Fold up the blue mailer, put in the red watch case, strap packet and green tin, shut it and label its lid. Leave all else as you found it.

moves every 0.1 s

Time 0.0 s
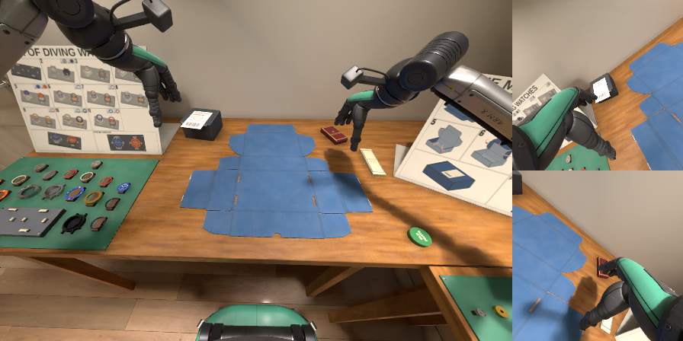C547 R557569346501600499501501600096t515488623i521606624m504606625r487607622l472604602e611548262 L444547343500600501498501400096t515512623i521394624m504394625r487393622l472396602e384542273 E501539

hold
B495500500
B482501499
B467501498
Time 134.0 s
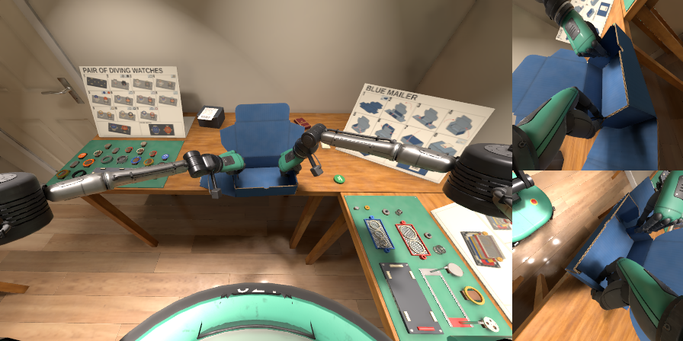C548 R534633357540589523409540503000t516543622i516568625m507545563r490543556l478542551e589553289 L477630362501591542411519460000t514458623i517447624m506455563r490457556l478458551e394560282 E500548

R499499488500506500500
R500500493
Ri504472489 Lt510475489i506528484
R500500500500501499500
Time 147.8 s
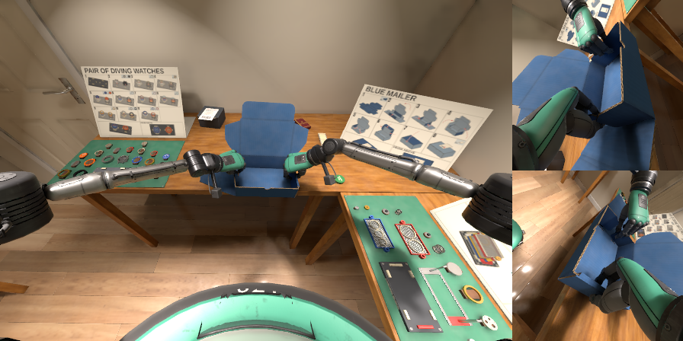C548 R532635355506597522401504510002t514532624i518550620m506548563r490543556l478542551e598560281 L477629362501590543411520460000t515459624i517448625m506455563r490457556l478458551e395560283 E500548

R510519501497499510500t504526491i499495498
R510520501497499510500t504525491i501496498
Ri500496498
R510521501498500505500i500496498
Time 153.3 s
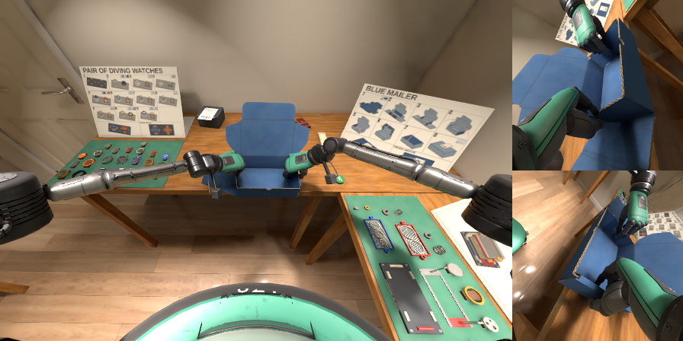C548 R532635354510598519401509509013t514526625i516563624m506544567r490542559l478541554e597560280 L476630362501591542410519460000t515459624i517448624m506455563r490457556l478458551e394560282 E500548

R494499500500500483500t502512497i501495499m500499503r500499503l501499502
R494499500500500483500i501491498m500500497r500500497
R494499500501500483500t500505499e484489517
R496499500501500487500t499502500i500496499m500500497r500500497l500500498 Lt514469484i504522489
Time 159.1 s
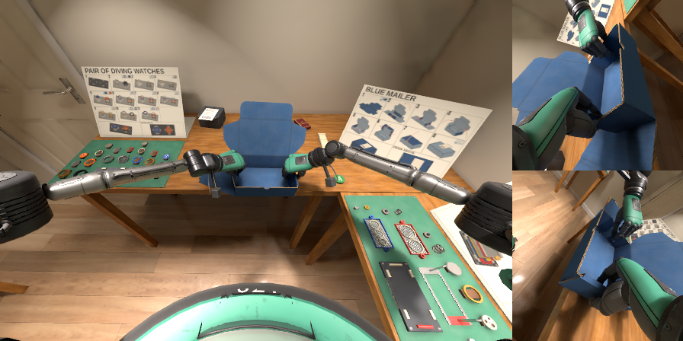C548 R530636356496598521401494509008t513528624i517552621m506549564r489544555l478542551e597564280 L477629362501591542411520460000t516458624i517447625m506455563r490457556l478458551e395560284 E500548

R510522501497501505500
hold
Lt512471484i505524487
hold
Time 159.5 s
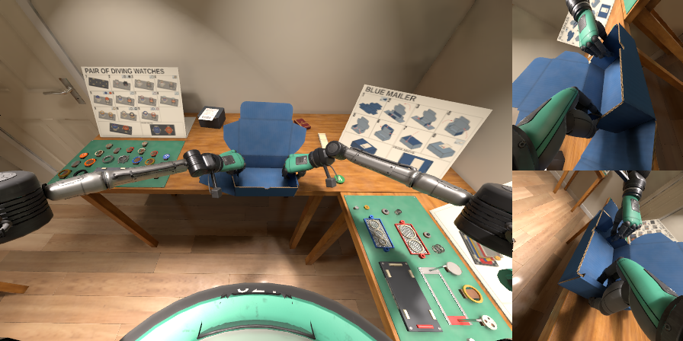C548 R530636356495597522401493509008t513527625i517552621m506549564r489544555l478542551e597565280 L477629362501591542411520460000t516458623i517447625m506455563r490457556l478458551e395560284 E500548

R510521500496500504500
hold
hold
R510522500496501503500t504521495i500498500
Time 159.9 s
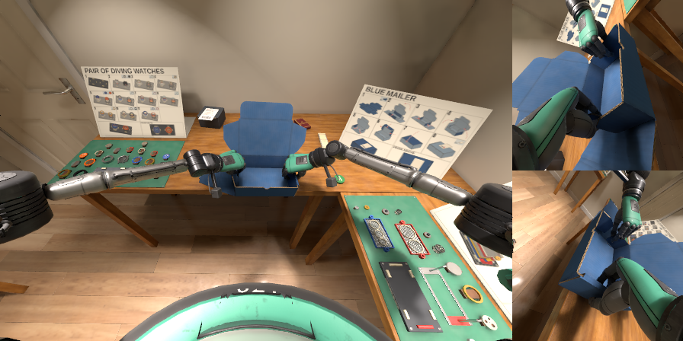C548 R530636356494598521401492509009t513527625i517552621m506549564r489544555l478542551e597565280 L477629362501591542411520460000t515458623i516447625m506455563r490457556l478458551e395560284 E500548

R509522500496501501500t504522494i501496499
R509521500496501498500
R508521500496501497500t504522494
R507521500496501497500i500497499
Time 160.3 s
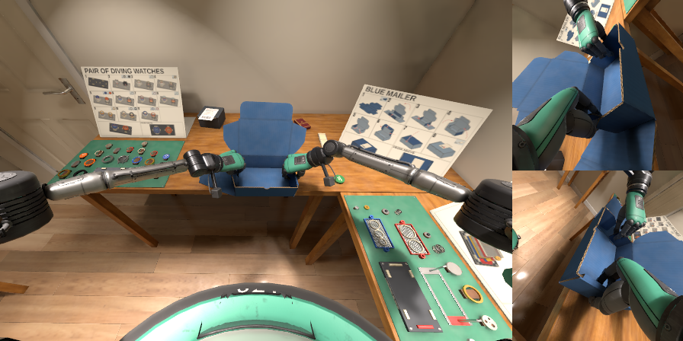C548 R530637356501598521400499510006t513529625i518550621m506548564r490544555l478542551e597563281 L477629362501591542411520460000t515458623i517447625m506455563r490457556l478458551e395560283 E500548

R507521500496501497500
R506521500496501497500m500498500
R506520499496501498500
Rm500498500
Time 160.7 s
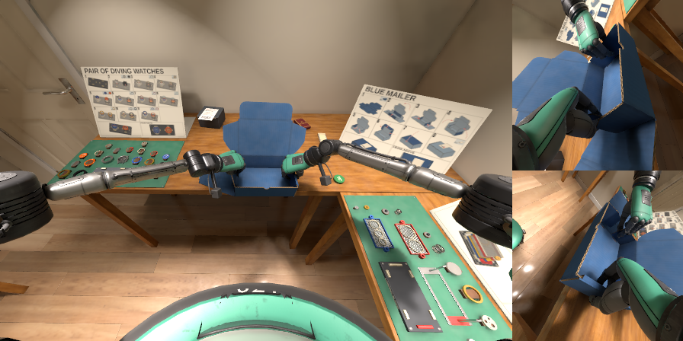C548 R531637356508597521401506511003t513530624i518549621m506548563r490543554l478542551e596562282 L477629362501591542411519460000t515458623i517447625m506455563r490457556l478458551e395560283 E500548

hold
R506519499m500498500
hold
R506520499497500504500t503517495i500501500
R506520499497500505500t503516496
R507521499496500507500t503515496i499503501
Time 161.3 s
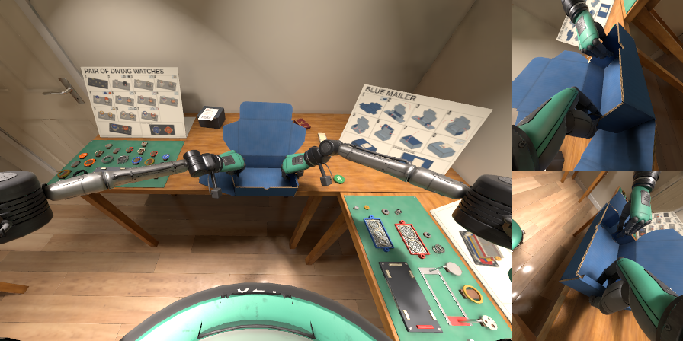C548 R530637356506598521401504510004t513529625i518550621m506548563r490543553l478542551e596562282 L477629362501591542411520460000t515458623i517447625m506455563r490457556l478458551e395560283 E500548

R507521499496500507500t503515496
R508522499496500507500t503515496i499502501
R508522499497500507500t503515496
R509522499497500508500
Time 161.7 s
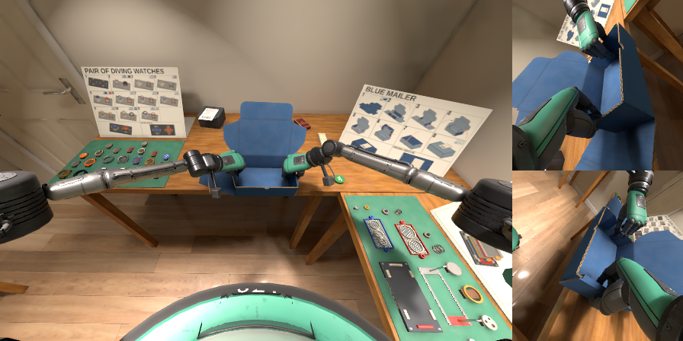C548 R530637356501598521400499509008t513527625i517553622m506548563r490543553l478542551e596564281 L477629362501591542411520460000t515458623i517447625m506455563r490457556l478458551e395560283 E500548

R509522499496500508500i500501500
R510522499496500507500t503516496
hold
hold
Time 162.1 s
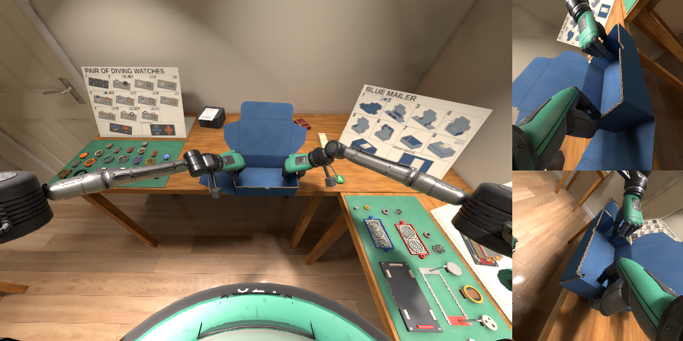C548 R530637356496598521401494509010t513526625i517554622m506548563r490543554l478542551e597565280 L477629362501591542411520460000t515458623i516447625m506455563r490457556l478458551e395560284 E500548

hold
R509518499t502508499m500499500r500500501
R509513499t500499500m500500501r500500501
R509508499i500501500r500500501
R508504499r500500501
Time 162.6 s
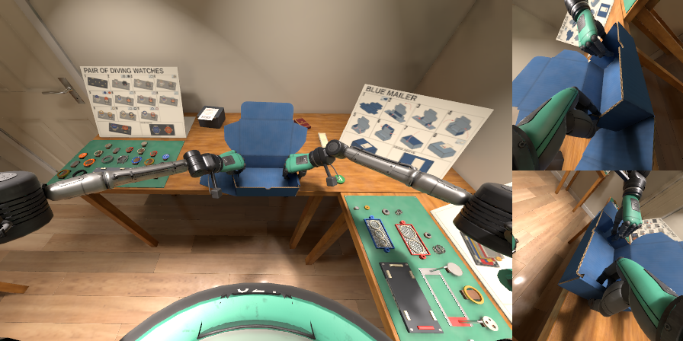C548 R531636355496598520401494509013t512523625i517555623m506549564r490543554l478542551e597565279 L477630362501591542410519460000t515458623i517447625m506455563r490457556l478458551e395560282 E500548

R506503498r500500501
hold
Rt501503500i500501500r500499501l500500501
R501504499m500498501
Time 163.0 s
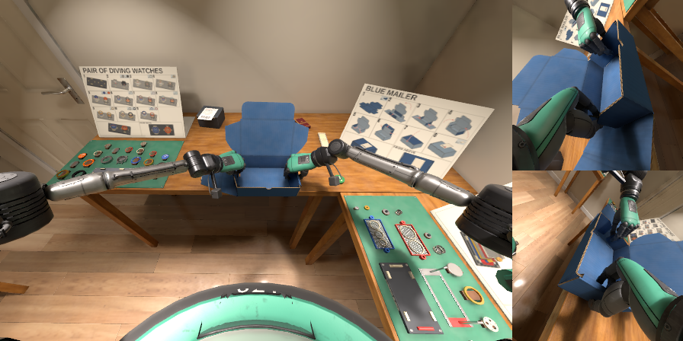C548 R531636355494598519401492509015t512522625i517556623m506549564r490543554l478542551e597565278 L477630362501591542410519460000t514459623i517447624m506455563r490457556l478458551e395560282 E500548

Rt502504499r500499502
Rt502505499i500499500m500498501
R500504499499500497500t502504499i499500500
R497502498499500491500m500498501
